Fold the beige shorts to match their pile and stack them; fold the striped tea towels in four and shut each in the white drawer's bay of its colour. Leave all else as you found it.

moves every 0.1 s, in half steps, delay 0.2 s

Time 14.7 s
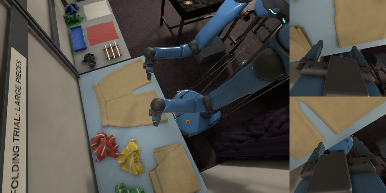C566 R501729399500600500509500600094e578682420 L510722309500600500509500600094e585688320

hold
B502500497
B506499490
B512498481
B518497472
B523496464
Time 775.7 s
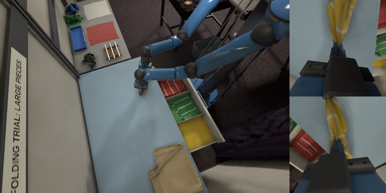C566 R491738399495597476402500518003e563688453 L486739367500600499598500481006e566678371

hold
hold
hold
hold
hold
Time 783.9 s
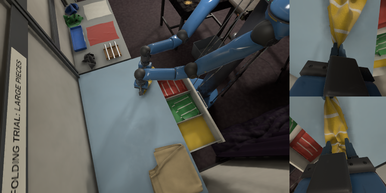C566 R491737399495597476402500518045e563688453 L486739367500600499598500481006e566678371

R501492506 L495504482499496503500
R503490510 L493508474497494504500
R503488514499502498500 L491510466498494505500
R501484518 L492510459499494507500
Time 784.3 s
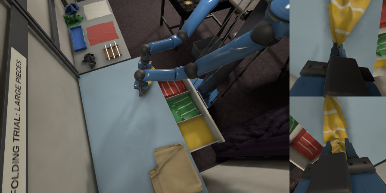C566 R491735401495597476402500518045e563688454 L485740365499600499599501483006e565677370

R501484522 L493512454498492508500
R502484524 L494514451498490508500
R501484527 L495512448498490508500
R500484530 L494512447498488508500
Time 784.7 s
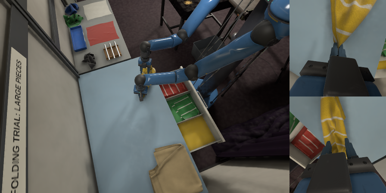C566 R491732405496597475402501519045e563689456 L483742356494600498599505488006e566677366

R499486532503496501500 L496512447499486507500
R500488534505494504500 L498512446499486507500
R498488538506492506500 L503512446499484507500
R495488541507488505500 L507512446501482506500
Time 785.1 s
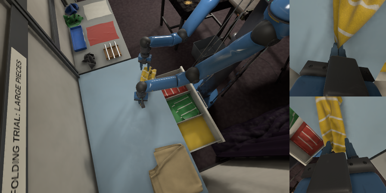C566 R491728411496597476402500518045e564690459 L482745344489599496599511497006e567678362

R492490543507488505500 L512512446501482506500
R493492545508488507500 L514510447500484504500
R493494545507488508500 L516508446501484502500
R492496543506488506500 L517508448501484502500
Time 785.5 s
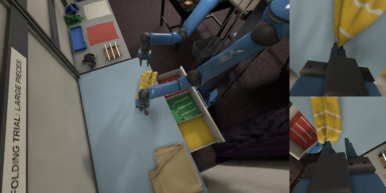C566 R490726421492598481401494509045e565692462 L484749331485599495598516512006e569679355

R491496541506490506500 L518508449503486501500
R493498538505492504500 L518506449501486502500
R492500536504494503500 L519504451501488502500
R493500533504494503500 L521506455502490499500
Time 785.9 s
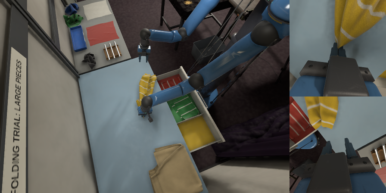C566 R488725430489598484401489501045e566693464 L488750320484599494596517522006e571679352

R494500531504494503500 L521504459502492499500
R495500528 L519502464501494502500
R494498523501498502500 L518502470501494502500
R496498518501496502500 L514502476500494500500
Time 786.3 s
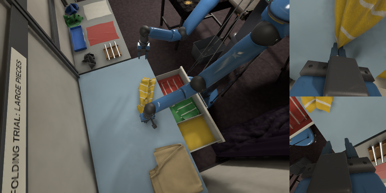C566 R486725437488598485401487496045e566693467 L492752310484599494594517530006e572679347

R497500511501498502500 L509500484
R499500507 L506500490
hold
L502500499
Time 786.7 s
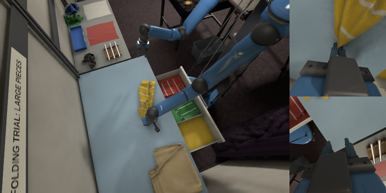C566 R485725441487598486401486494045e566693468 L495752305484598494593517533006e574679345

hold
hold
hold
hold
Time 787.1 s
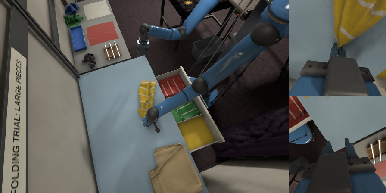C566 R485725442487598486401486494045e566694469 L495752304484598494593517533006e575679345

hold
hold
hold
hold
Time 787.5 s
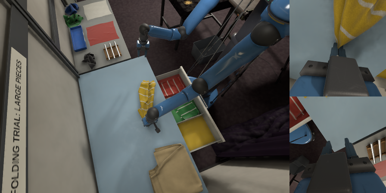C566 R485725441487598486401486494045e566694469 L495752304484598494593517533006e575679345

hold
hold
hold
hold
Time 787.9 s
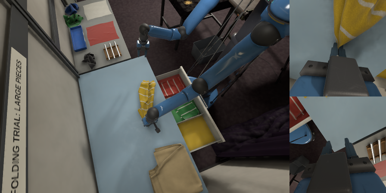C566 R485725441487598486401486494045e566693469 L495752304484598494593517533006e575679345

R500500500
L500498500502500499500
hold
hold
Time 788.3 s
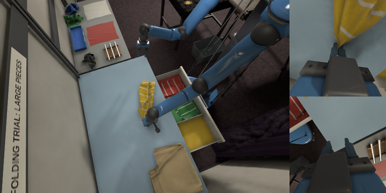C566 R485725441487598486401486494045e566693469 L495752304484598494593517533006e575679345

hold
hold
hold
hold
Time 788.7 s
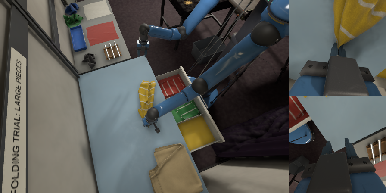C566 R485725441487598486401486494045e566693469 L495752304484599494593517533006e574679344

hold
hold
hold
hold
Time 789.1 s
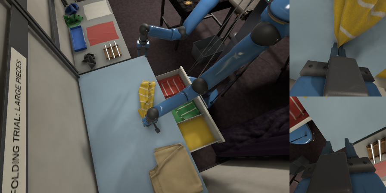C566 R485725441487598486401486494045e566693469 L495752304484599494593517533006e574679344

hold
hold
hold
hold
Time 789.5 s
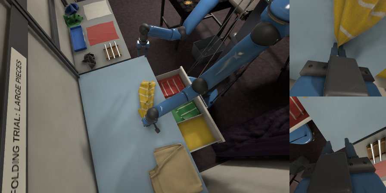C566 R485725441487598486401486494045e566693469 L495752304484599494593517533006e574679344

hold
hold
hold
hold
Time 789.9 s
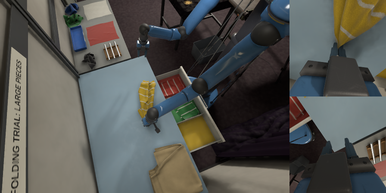C566 R485725441487598486401486494045e566693469 L495752304484599494593517534006e574679344

hold
hold
hold
hold
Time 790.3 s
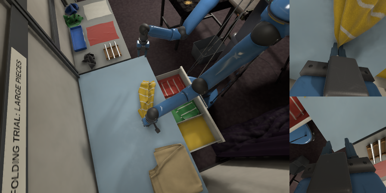C566 R485725441487598486401486494045e566693469 L495752304484599494593517534006e574679344

hold
hold
hold
hold
hold
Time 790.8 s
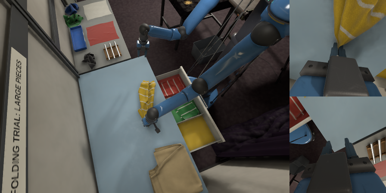C566 R485725441487598486401486494045e566693469 L495752304484599494593517534006e574679344

hold
hold
hold
hold
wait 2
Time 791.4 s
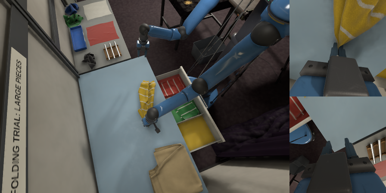C566 R485725441487598486401486494045e566693469 L495752304484599494593517533006e574679344

hold
hold
hold
hold
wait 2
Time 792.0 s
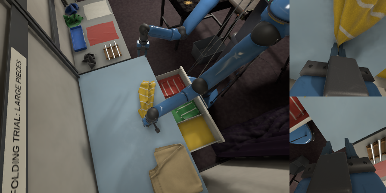C566 R485725441487598486401486494045e566693469 L495752304484599494593517533006e574679344

hold
hold
hold
hold
hold
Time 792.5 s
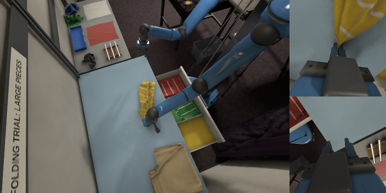C566 R485725441487598486401486494045e566693469 L495752304484599494593517534006e574679344

hold
hold
hold
hold
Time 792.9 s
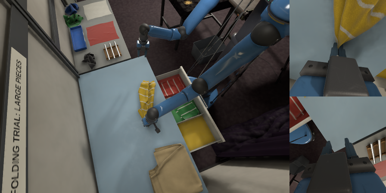C566 R485725441487598486401486494045e566693469 L495752304484599494593517534006e574679344

hold
hold
hold
hold
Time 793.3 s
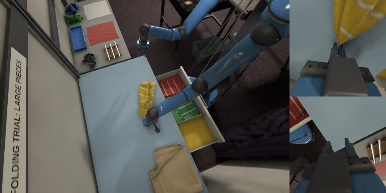C566 R485725441487598486401486494045e566693469 L495752304484599494593517533006e574679344

hold
hold
hold
hold
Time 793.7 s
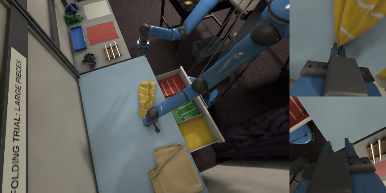C566 R485725441487598486401486494045e566693469 L495752304484599494593517533006e574679344

hold
hold
hold
hold
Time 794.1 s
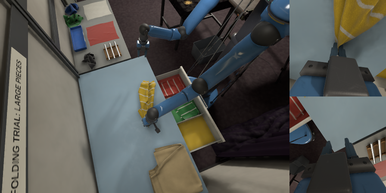C566 R485725441487598486401486494045e566693469 L495752304484599494593517534006e574679344

hold
hold
hold
hold
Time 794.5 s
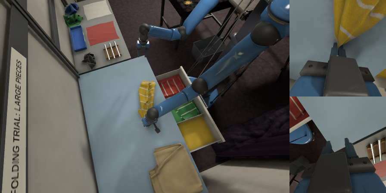C566 R485725441487598486401486494045e566693469 L495752304484599494593517534006e574679344

hold
hold
hold
L500500500500500500519
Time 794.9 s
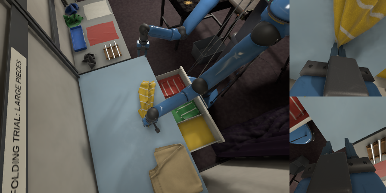C566 R485725441487598486401486494045e566693469 L495752304484599494593517534006e574679344

hold
hold
hold
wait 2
L503498501500500500510
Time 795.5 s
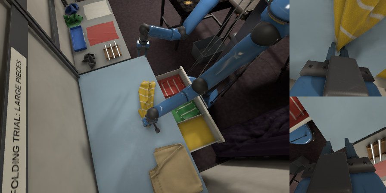C566 R485725441487598486401486494045e566693469 L495752304484599494593517533025e574679344

L503496501
L502492499500500500507
L503486501
L505482504
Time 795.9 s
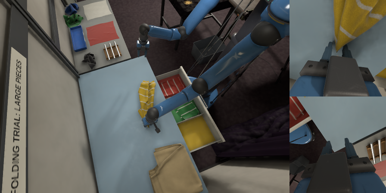C566 R485725441487598486401486494045e566693469 L496752304484599494593517533041e574679344

L502482508500502500500
L500482516499506498500
L499474528499512498500
L500466538498518496500
